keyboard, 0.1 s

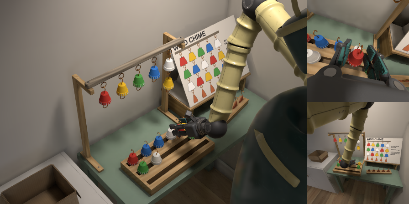R 117 1263 1290, -55 58 60, 74 0 68, 45. Camera 1403, 0 66 75, 100 -1 0

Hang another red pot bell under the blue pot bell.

> a10 r22 w6 x9
